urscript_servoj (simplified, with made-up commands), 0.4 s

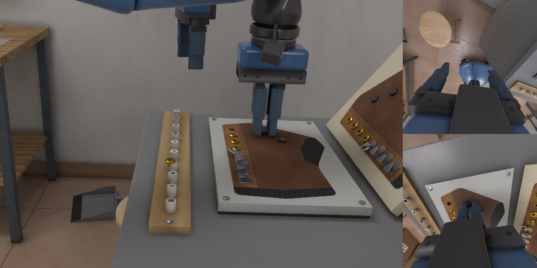R joints -13 33 60 0 -93 -65, 616 -97 14, 0 0 -100, 98 -22 0, 11. L joints -1 22 84 0 -106 1, 566 203 49, 0 0 -100, 0 -100 0, 94. Torso joints 842. Base. Camera 350 -703 266, 25 89 -38, 97 -24 5
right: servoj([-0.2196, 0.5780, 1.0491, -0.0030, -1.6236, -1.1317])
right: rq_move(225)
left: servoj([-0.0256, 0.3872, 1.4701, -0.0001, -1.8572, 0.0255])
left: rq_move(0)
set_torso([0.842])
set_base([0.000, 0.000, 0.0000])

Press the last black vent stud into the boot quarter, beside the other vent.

right: servoj([-0.2194, 0.5754, 1.0655, -0.0027, -1.6372, -1.1321])
right: rq_move(184)
set_base([0.000, 0.000, 0.0002])
